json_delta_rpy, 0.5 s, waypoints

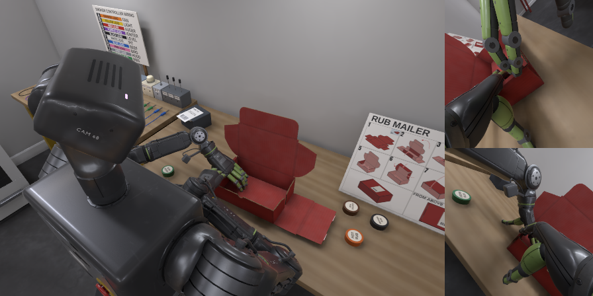R 361 100 76, 22 9 -97, 91 35 24, 96, tips 15 -12 123, 21 106 124, 6 108 125, -12 107 122, -28 104 102. L 475 121 0, 6 -3 -100, -2 100 -3, 96, tips 15 36 106, 21 -130 107, 5 -131 108, -12 -131 105, -31 -125 83. Base. Camera -102 -349 797, 60 49 -64, 59 -80 -6

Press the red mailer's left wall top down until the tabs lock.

{"right": {"position": {"x": -2.5, "y": -2.7, "z": -14.1}, "rotation": {"roll": -1.6, "pitch": 3.5, "yaw": -0.2}, "grip": 0.93, "thumb": {"thumb_x": -0.2, "thumb_y": 0.1, "thumb_z": -0.1}, "index": {"index_x": 0.0, "index_y": -0.2, "index_z": 0.1}, "middle": {"middle_x": -2.4, "middle_y": -22.6, "middle_z": 1.7}, "ring": {"ring_x": 0.0, "ring_y": 0.5, "ring_z": -0.2}}, "left": {"position": {"x": -1.6, "y": 3.5, "z": -14.7}, "rotation": {"roll": 0.6, "pitch": 0.5, "yaw": 0.0}, "thumb": {"thumb_x": -0.3, "thumb_y": 0.3, "thumb_z": -0.1}, "middle": {"middle_x": -0.3, "middle_y": 0.6, "middle_z": 0.5}, "ring": {"ring_x": -0.1, "ring_y": -0.2, "ring_z": 0.3}, "little": {"little_x": 0.5, "little_y": -0.2, "little_z": 0.0}}}
